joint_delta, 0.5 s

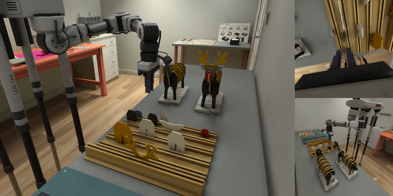R joints -69 99 89 119 82 86 -49, 656 63 189, -1 0 -100, -2 -100 0, 18. Torso joints 675. Base. Camera 955 -640 493, -37 83 -41, 92 40 -2

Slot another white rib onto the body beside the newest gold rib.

R635468553468549471405500 B500500500
